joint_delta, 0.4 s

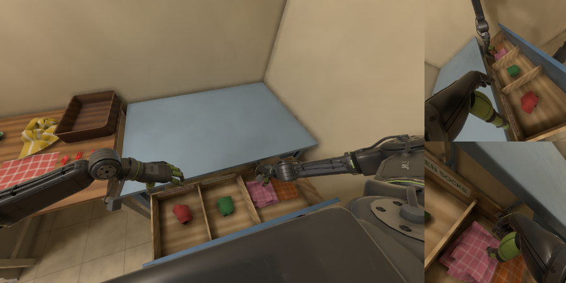R joints 55 69 -114 105 14 -33 87, 323 -344 705, -21 1 -98, 98 0 -21, 36, tips 15 21 124, 21 72 125, 4 72 125, -12 73 122, -28 75 109. L joints 60 53 -82 123 82 -52 -25, 329 92 904, -1 1 -100, -3 100 1, 96, tips 15 11 123, 21 -104 125, 4 -104 125, -13 -105 122, -28 -103 103. Torso joints 468. Base. Head -15 52. Camera 95 -21 1430, 59 -16 -79, -26 -97 0

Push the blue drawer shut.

R507509499513508496490499t500500500i500500500m500501500r500500500l500500500 Lt500500500i501500500m500500500r500500500l500500500 B500500500 E500500
